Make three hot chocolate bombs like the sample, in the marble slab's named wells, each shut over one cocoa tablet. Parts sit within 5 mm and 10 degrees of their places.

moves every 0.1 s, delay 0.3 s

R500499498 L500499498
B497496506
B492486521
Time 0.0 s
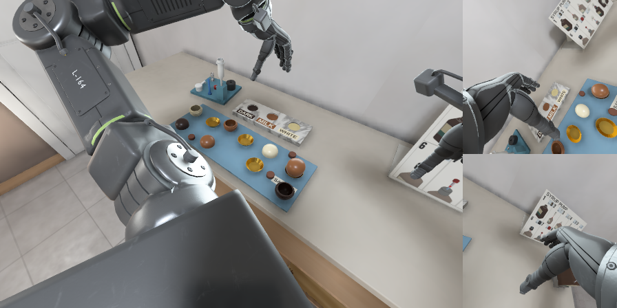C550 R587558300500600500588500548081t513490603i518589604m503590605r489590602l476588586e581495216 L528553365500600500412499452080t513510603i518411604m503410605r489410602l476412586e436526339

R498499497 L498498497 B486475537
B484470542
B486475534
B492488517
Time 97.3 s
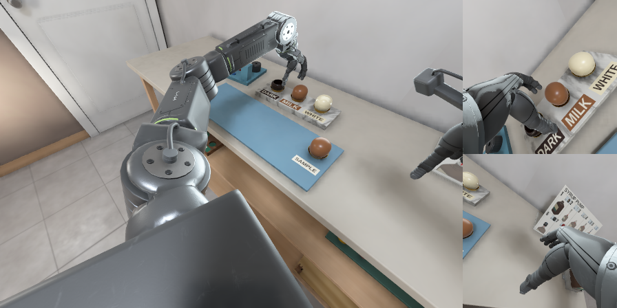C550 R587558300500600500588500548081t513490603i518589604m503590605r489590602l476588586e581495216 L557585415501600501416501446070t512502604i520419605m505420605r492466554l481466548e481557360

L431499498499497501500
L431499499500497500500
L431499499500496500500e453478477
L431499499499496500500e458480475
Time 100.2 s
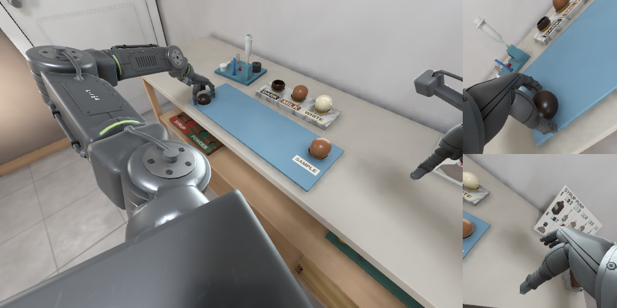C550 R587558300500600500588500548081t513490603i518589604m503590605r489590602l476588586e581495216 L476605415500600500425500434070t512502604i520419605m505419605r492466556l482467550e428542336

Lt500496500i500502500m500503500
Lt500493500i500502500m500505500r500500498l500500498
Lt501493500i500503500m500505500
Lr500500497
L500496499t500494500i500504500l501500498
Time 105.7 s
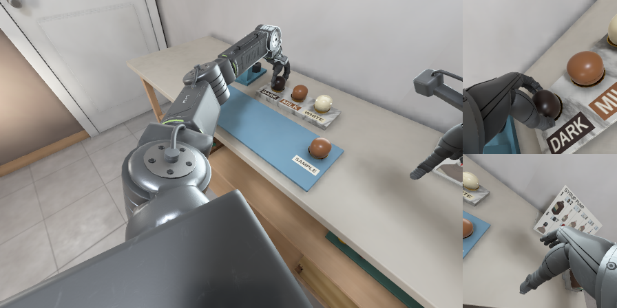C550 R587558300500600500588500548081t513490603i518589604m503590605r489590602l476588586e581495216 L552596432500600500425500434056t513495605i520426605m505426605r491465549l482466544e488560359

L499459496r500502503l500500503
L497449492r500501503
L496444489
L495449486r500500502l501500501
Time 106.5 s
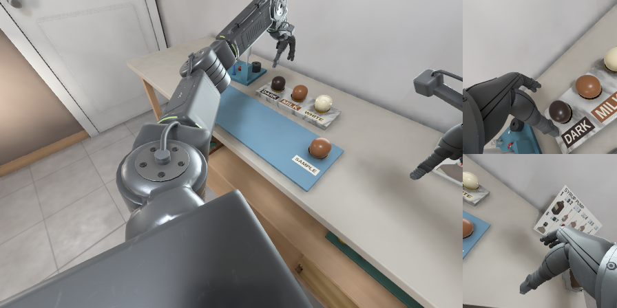C550 R587558300500600500588500548081t513490603i518589604m503590605r489590602l476588586e581495216 L551573429500600500425500434080t512507604i520414605m505415605r492467555l482466549e488552360

hold
hold
hold
hold
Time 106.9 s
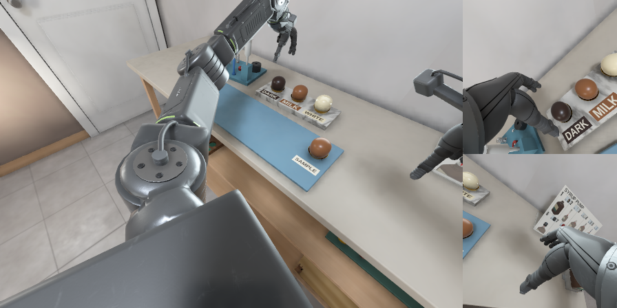C550 R587558300500600500588500548081t513490603i518589604m503590605r489590602l476588586e581495216 L550568428500600500425500434080t512507604i520414605m505415605r492467555l482467550e487551360

hold
hold
hold
hold
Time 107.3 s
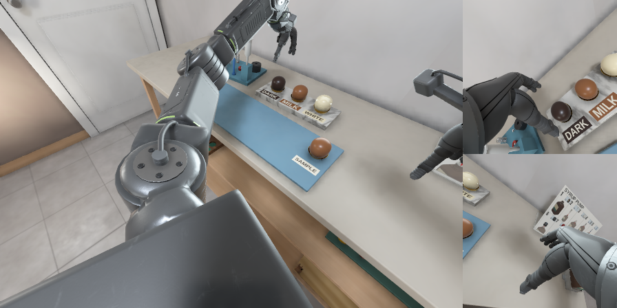C550 R587558300500600500588500548081t513490603i518589604m503590605r489590602l476588586e581495216 L550568428500600500425500434080t513507604i520414605m505415605r492467555l482467550e487551360

hold
hold
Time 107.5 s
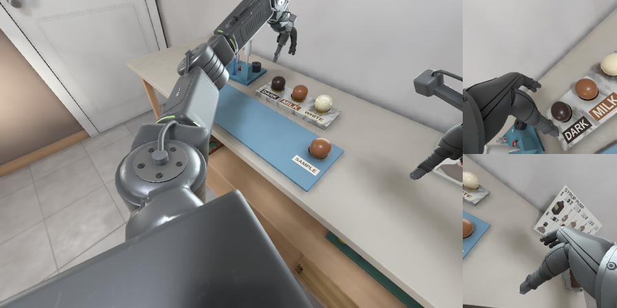C550 R587558300500600500588500548081t513490603i518589604m503590605r489590602l476588586e581495216 L550568428500600500425500434080t513507604i520414605m505415605r492467555l482467550e487551360

hold
hold
hold
hold
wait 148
done
